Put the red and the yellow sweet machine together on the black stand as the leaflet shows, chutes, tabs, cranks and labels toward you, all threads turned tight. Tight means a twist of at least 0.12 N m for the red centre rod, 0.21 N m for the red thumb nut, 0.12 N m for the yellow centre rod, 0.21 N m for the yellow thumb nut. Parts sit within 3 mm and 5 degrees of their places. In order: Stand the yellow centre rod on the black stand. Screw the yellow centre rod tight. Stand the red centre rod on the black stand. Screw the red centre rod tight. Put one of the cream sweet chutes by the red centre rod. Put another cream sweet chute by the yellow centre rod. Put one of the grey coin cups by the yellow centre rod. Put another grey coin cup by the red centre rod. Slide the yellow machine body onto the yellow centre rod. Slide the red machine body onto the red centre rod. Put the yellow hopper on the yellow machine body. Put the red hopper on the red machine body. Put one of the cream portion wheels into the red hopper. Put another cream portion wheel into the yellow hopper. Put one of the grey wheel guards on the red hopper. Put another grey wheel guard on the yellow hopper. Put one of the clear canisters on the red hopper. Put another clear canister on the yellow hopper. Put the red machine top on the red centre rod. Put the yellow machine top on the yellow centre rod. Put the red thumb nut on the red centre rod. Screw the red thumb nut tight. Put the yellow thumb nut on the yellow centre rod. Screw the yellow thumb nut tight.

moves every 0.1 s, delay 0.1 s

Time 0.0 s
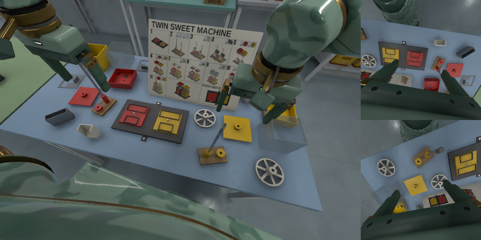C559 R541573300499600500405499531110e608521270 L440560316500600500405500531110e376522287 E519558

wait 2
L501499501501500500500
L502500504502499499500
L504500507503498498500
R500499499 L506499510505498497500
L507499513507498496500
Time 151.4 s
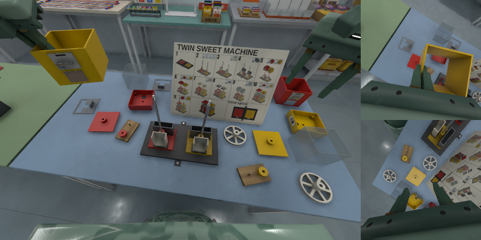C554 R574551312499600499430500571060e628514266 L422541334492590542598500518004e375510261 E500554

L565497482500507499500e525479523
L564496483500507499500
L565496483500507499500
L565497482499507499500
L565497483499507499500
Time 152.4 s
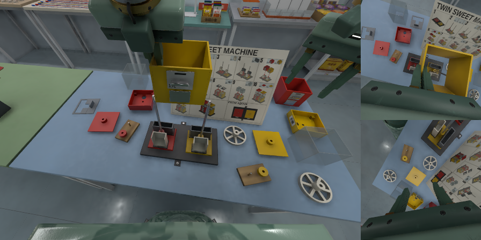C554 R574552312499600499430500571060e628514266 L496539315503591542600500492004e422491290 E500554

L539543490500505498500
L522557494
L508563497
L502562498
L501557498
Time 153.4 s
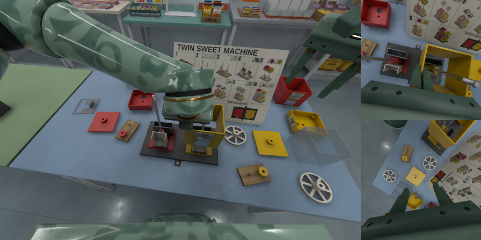C554 R574551312499600499430500571060e628514266 L508583313506591541599499488004e436513304 E500554

hold
L501510499
L501522500500501499500
L501529500
L500531499e506517504
L500528499
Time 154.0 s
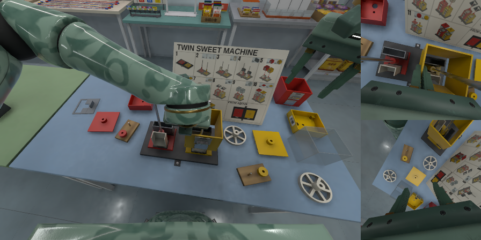C554 R574552312499600499430500571060e628514266 L508592313506591541599499487004e438519305 E500554

L500521499
L500512499
hold
hold
hold
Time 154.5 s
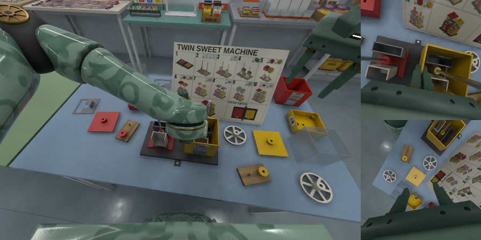C554 R574551312499600499430500571060e628514266 L508602313506591541599499487004e440525306 E500554

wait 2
L500500499
L500501500
L500502500
L500503500
L500504499
L500504499
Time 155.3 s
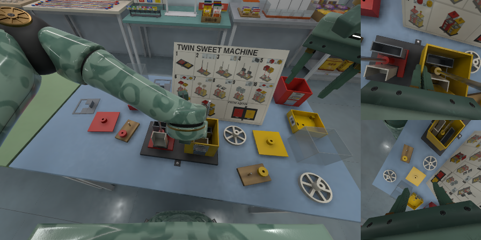C554 R574551312499600499430500571060e628514266 L508603313507591541599499487004e440525307 E500554

L500503499
L500503499
hold
hold
hold
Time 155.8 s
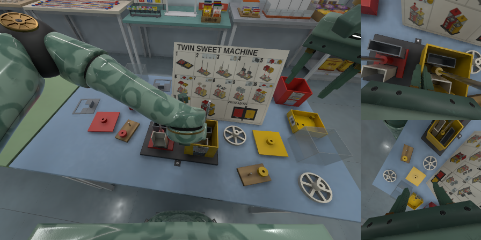C554 R574551312499600499430500571060e628514266 L508605313507591541599498487004e440527307 E500554

L500500500500500500510
R501500500500501500497 L500497500
R509504505499509501500 L500488500
R519509511498519503496 L498476499
R531515517497529505500 L490464495499500501500
R539519523497538507495 L479458491497500501500
